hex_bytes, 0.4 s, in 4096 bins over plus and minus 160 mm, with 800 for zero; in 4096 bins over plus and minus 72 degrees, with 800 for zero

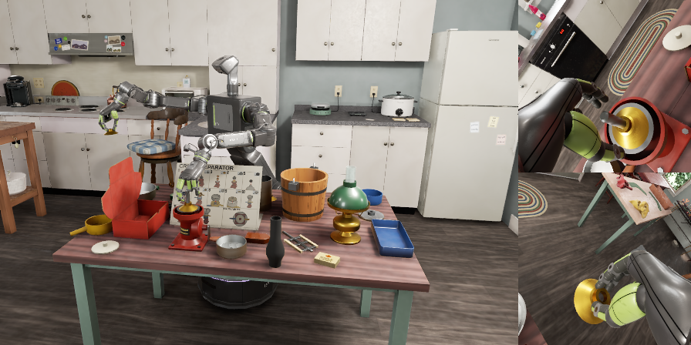R -767 371 1940, 0 100 0, -93 0 -36, 19, tips 16 28 124, 23 60 126, 7 64 125, -10 43 56, -22 42 51. L -273 536 1412, 2 100 -6, 56 4 82, 73, tips 15 -2 125, 24 -91 126, 6 -89 126, -10 -42 61, -22 -40 55. Base. Camera 748, 0 30 95, 100 -1 0

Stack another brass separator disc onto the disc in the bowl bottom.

802802801800800800F458008008008008008008008008008008008008008008004C18A25847D481F7040007FF8397F38007C87F98007BC7FE80280182F801808823800800800
